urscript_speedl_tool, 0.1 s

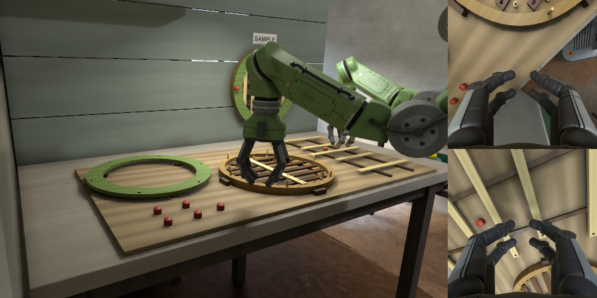R 427 276 1194, -1 100 0, 23 0 -97, 23, tips 18 -19 146, 18 19 146, -18 20 146, -18 -19 146. L 93 259 737, 0 100 0, 95 0 -32, 24, tips 18 20 147, 18 -20 146, -18 -19 146, -18 20 146. Base. Camera 350, 1 25 97, 100 -3 0

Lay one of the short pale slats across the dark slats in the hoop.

speedl(in_tool([0.175, 0.058, -0.001, 0.00, -0.04, -0.72]), a=5) # right
rq_move(210) # right
set_thumb([0.000, 0.000, 0.000]) # right
set_index([0.000, 0.000, 0.000]) # right
set_middle([0.000, 0.000, 0.000]) # right
set_ring([0.000, 0.000, 0.000]) # right
speedl(in_tool([-0.010, 0.009, 0.003, 0.00, 0.00, 0.00]), a=5) # left
rq_move(207) # left
set_thumb([0.000, 0.000, 0.000]) # left
set_index([0.000, 0.000, 0.000]) # left
set_middle([0.000, 0.000, 0.000]) # left
set_ring([0.000, 0.000, 0.000]) # left
set_base([0.000, 0.000, 0.00])
